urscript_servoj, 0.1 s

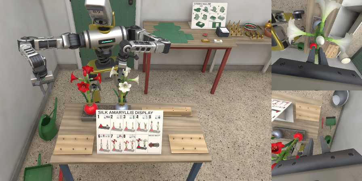R joints 132 71 -119 92 -77 100 16, 416 -423 417, 0 0 -100, 6 -100 0, 24. L joints 95 24 -75 106 104 -96 -23, 368 19 403, -6 -16 -99, 95 -30 0, 11. Torso joints 467. Base. Camera 1397 -250 1254, -68 25 -68, 32 95 3
servoj([2.3009, 1.2350, -2.0816, 1.6074, -1.3405, 1.7463, 0.2707]) # right
rq_move(200) # right
servoj([1.6635, 0.4217, -1.3150, 1.8439, 1.8106, -1.6725, -0.4040]) # left
rq_move(228) # left
set_torso([0.467])
set_base([0.000, 0.000, 0.0000])

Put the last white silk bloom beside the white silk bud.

servoj([1.6405, 0.4325, -1.3288, 1.8585, 1.7864, -1.6574, -0.4092]) # left
rq_move(255) # left
set_base([0.000, 0.000, -0.0003])
